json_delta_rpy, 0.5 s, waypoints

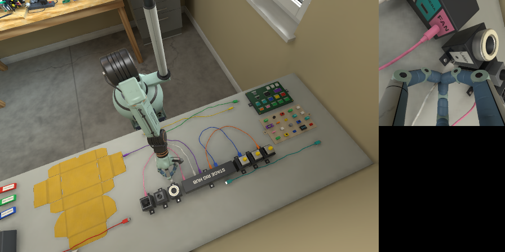R 517 24 40, 57 -7 -82, 30 -91 29, 0, tips 0 -9 133, 5 3 130, -7 6 134. Base. Camera 742 89 1019, -42 13 -90, 38 92 -4

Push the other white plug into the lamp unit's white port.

{"arm": {"position": {"x": 7.0, "y": -2.3, "z": -5.7}, "rotation": {"roll": 0.0, "pitch": -0.8, "yaw": -1.1}, "thumb": {"thumb_x": 0.0, "thumb_y": 13.1, "thumb_z": -10.1}, "index": {"index_x": -13.0, "index_y": -7.0, "index_z": -11.1}, "middle": {"middle_x": 16.0, "middle_y": -12.0, "middle_z": -16.0}}, "base": {"forward": 0.1, "left": 0.0, "turn_left": 0.0}}
